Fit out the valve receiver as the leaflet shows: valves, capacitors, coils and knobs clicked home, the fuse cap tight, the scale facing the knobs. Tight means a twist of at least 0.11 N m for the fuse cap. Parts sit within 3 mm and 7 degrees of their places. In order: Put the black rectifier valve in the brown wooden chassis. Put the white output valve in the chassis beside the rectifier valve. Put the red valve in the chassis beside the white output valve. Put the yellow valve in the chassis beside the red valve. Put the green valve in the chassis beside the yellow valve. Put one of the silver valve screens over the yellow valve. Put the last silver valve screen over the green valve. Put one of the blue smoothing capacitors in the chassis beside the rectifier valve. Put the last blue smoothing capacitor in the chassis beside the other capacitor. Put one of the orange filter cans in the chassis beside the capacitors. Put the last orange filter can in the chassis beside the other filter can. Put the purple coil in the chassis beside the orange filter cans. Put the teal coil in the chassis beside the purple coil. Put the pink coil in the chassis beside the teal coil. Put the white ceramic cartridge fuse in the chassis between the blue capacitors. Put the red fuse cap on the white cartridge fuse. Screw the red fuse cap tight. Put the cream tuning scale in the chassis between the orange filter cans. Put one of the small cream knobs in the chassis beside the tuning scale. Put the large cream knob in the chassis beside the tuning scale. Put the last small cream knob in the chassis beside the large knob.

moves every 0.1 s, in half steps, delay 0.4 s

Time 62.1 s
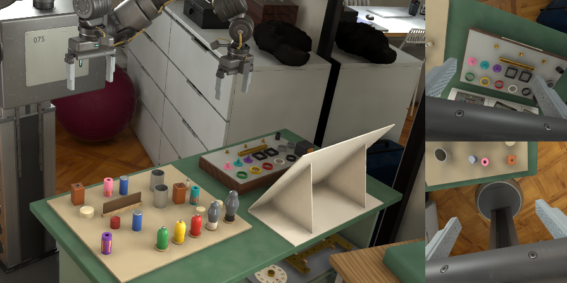C527 R436650600500600500429500429110e388581561 L535671662500600499571501570110e510583717

hold
R500496500 L500496500
R500488500e500488500 L500486500e500488500
R498474501e500474500 L500474500e500474500
R498460501e500460500 L498462501e500460500
R498450501e498454501 L498452501e498454501
R500446500e497450503 L498444501e496450501
R500450500e499452503 L500448500e498452501
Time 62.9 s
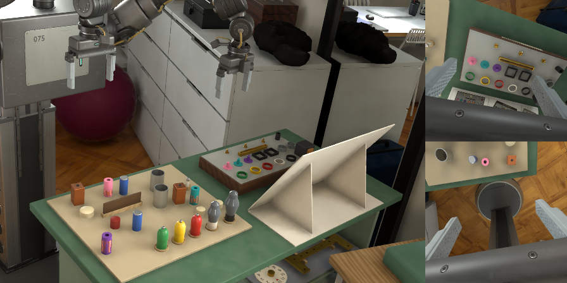C527 R436647600500600500429500429110e388578561 L536669662500600499571501570110e510580717

R500452500e499454503 L500452500e500454500
R500458500e500458500 L500458500e502458499
R500458500e500456500 L500458500e500456500
R500458500e500456500 L500456500e500456500
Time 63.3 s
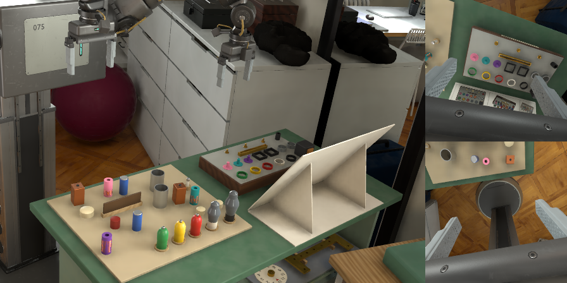C527 R436637600500600500429500429110e387568562 L535658662500600499571501570110e510571718

R500454500e500456500 L500454500e500456500
R498456501e500458500 L500456500e500456500
R498458501e500458500 L500458500e500456500
R500458500e500458500 L500458500e500458500
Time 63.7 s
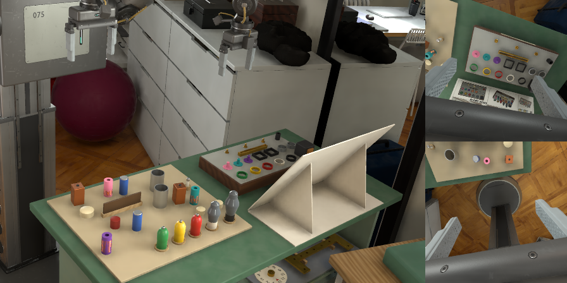C527 R436628600500600500429500429110e387559562 L535649662500600499571501570110e510562717

R499456498e500458500 L500456500e500458500
R500460500e502460499 L500460500e502458499
R500460500e501458497 L498460501e502458499
R500464500e503460497 L498464501e504460501
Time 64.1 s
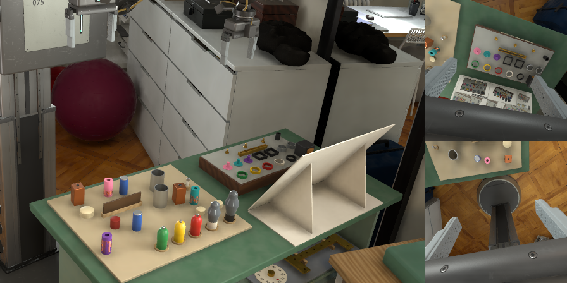C527 R436619600500600500429500429110e387550562 L536641662500600499571501570110e510553717

R500472500e502468495 L500472500e504468501
Le504482499
hold
hold
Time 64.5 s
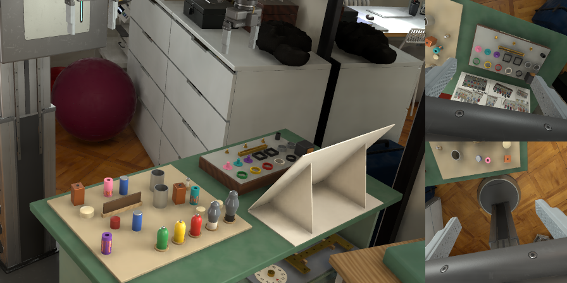C527 R436611600500600500429500429110e387542561 L535632662500600499571501570110e510544717

L499498498
hold
hold
B500500498
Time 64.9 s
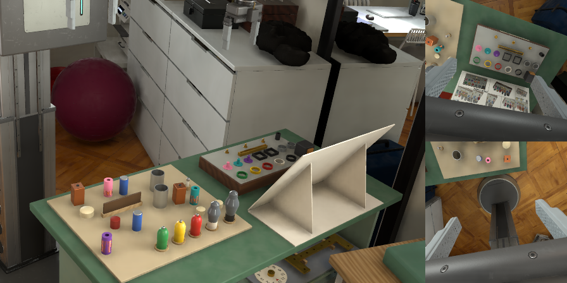C527 R436610600500600500429500429110e388540561 L536631662500600499571501570110e510542717

B502500488
B505500472
R498500494 B507500456
L499500490 B509500444
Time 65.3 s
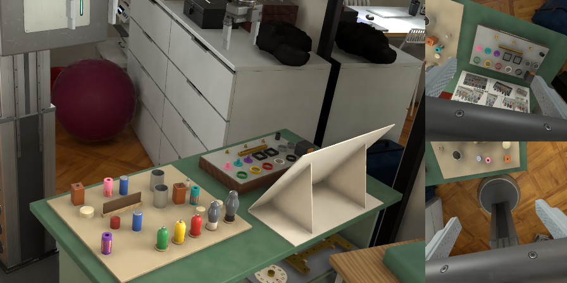C527 R436609600500600500429500430110e388540561 L535631662500600499571501570110e510542717

B510499436
L495498493 B511499432
R496498501 B511499431
B511499435
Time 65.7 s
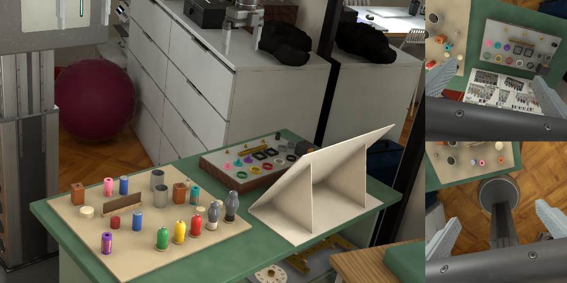C527 R428609591500600500421500439110e375540558 L535631641499600499579501561110e516542699

R499498504 B509499442
B507500455
L501498504 B505500468
R501498504 L502498506 B503500484
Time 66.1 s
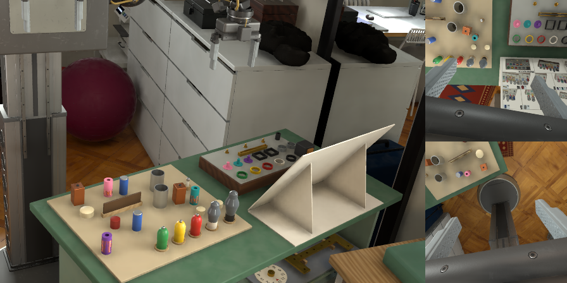C527 R412609578500600500410500456110e354540558 L526631605499600500590501543110e521542666

R504498505 L505500507
L505500507
hold
hold
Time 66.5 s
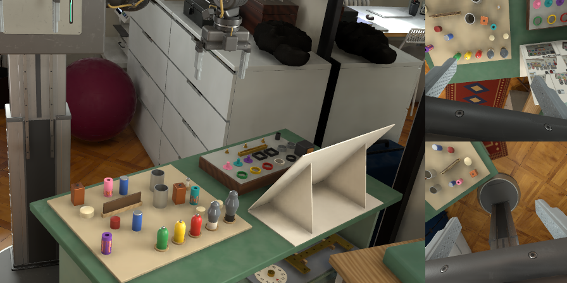C527 R403609573500600500406500466110e343540559 L520631588500600500594500534110e520542649

hold
hold
L500498500
L505498507
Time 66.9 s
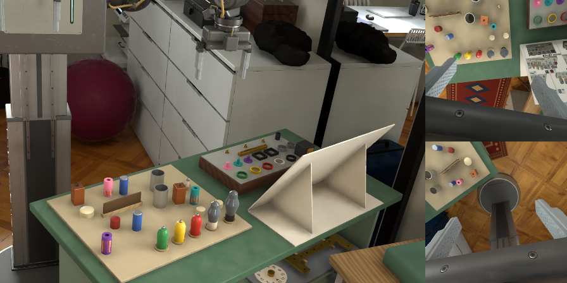C527 R404609574500600500406500465110e344540559 L521631589499600500594501534110e521542650

L510496511498498501500
L516494515498496501500
L523490522499494503500
L526488527497494503500e506496536
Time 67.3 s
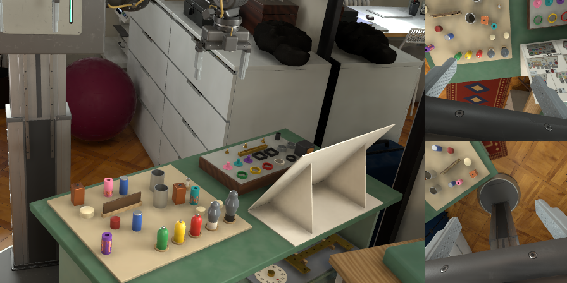C527 R404609574500600500406500465110e344540559 L521631589499600500594501534110e521542650

L531486534495492504500e506494547
L534486541495492504500e508498552
L536488549494490506500e513504559
L536490553494490508500e515508565
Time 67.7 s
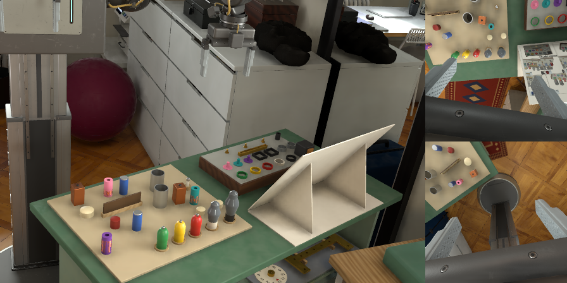C527 R404609574500600500406500465110e344540559 L525629593498600498593503537110e522542656

L537494557493490511500e515512571
L533498558491492512500e515518573
L528504562490492514500e516526579
L522510562489492517500e517534579
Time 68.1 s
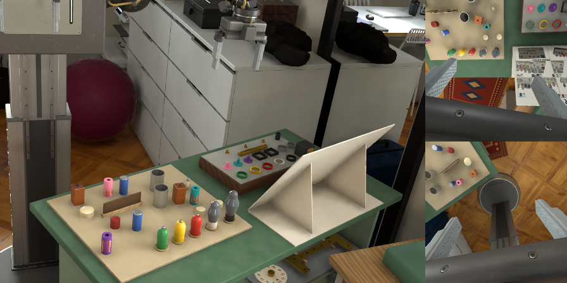C527 R404609574500600500406500465110e344540559 L532626603494600493590509543110e525542668

L517518560488492519500e517542577
L509524556487494522500e518550574
L501532551485498524500e517558572
L492540543484500527500e519568565
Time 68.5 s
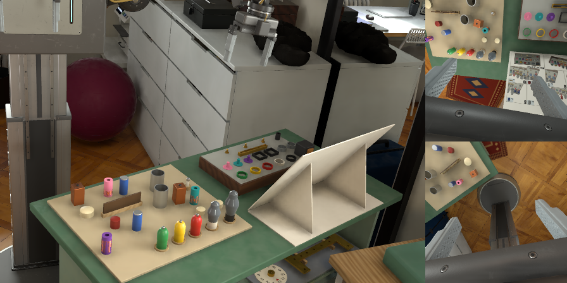C527 R404609574500600500406500465110e344540559 L538627615484598486586521547110e528548684

L485546531484502527500
L479552518483502529500
L475556502481500530500
L471562485479500531500e524606521
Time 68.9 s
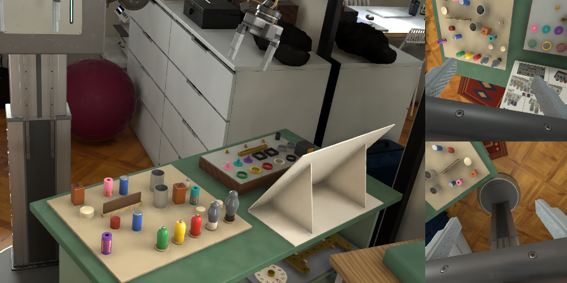C527 R404609574500600500406500465110e344540559 L539633625468591475579540546110e532560700

L464562470481502530500e525608504
L454560455483506529500e525604487
L446556443483510529500e522598467
L433550432482514528500
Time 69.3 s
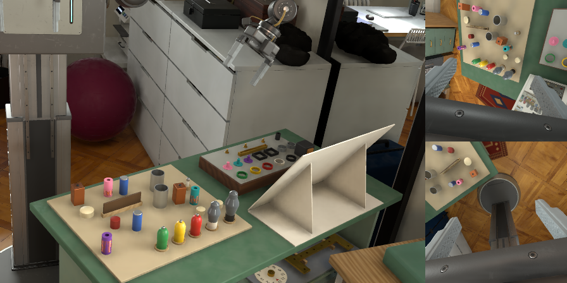C527 R404609574500600500406500465110e344540559 L534645626450578464569562538110e537579707

L428540424485518524500e518584438
L423532421486520520500e518576426
L413520410485526518500e515564405
L407516412488530515500e514548391
